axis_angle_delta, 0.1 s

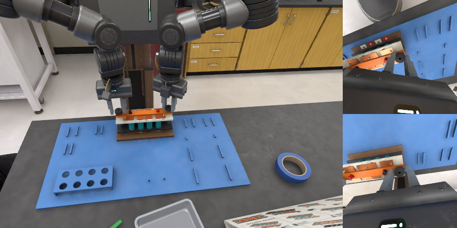R 406 -65 123, 0 0 -100, 5 -100 0, 34. L 409 120 124, 0 0 -100, 54 84 0, 24. Base. Camera 1005 12 662, -71 14 -69, 15 99 5

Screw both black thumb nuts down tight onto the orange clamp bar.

right position: 0.0 0.0 0.0; gripper: 0.0
left position: 0.0 0.0 -0.1; rotation: -0.75 -0.66 0.06 0.1; gripper: 0.0
base: 0.0 0.0 0.0
